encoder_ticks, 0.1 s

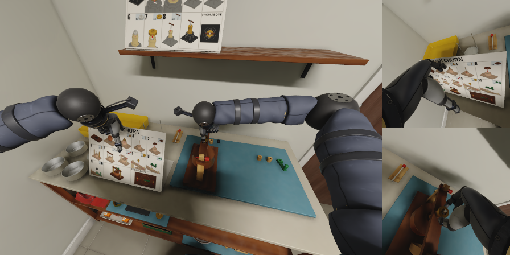R joints 101 34 -102 109 61 -93 107, 554 -144 243, 1 0 -100, 86 -52 1, 16, tips 15 25 124, 15 66 126, 7 45 63, -10 43 56, -22 42 51. L joints 98 51 -83 119 64 -94 81, 521 201 316, 0 0 -100, -96 -26 0, 96, tips 15 13 123, 24 -106 124, 6 -106 125, -10 -40 66, -21 -39 59. Torso joints 705. Base. Camera 135 -13 648, 77 -12 -63, -15 -99 0
3201,2433,892,3291,2743,995,3265,16,15,25,124,15,66,126,7,45,63,-10,43,56,-22,42,51,3167,2625,1100,3404,2779,980,2968,96,15,13,123,24,-106,124,6,-106,125,-10,-40,66,-21,-39,59,705,0,0,2048

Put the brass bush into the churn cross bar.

3189,2432,886,3291,2729,1002,3272,1,16,39,121,17,51,121,7,45,63,-10,43,55,-22,42,51,3167,2625,1100,3404,2779,981,2968,96,15,13,123,24,-105,124,6,-106,125,-10,-40,67,-21,-39,59,705,0,0,2048
